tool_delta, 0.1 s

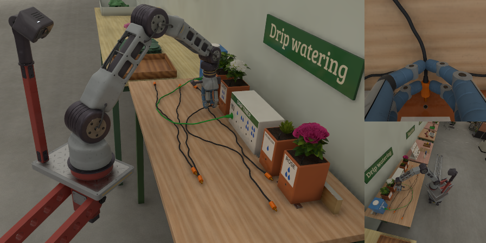R 155 732 1544, 6 100 2, -26 0 96, 0, tips 18 -6 147, 18 7 148, -18 12 145, -18 -12 145. Base. Camera 777, 2 47 88, 100 -4 0

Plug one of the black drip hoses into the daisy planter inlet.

R494499499500500499500t500532478i500454463m500459472r500541472 B500500500
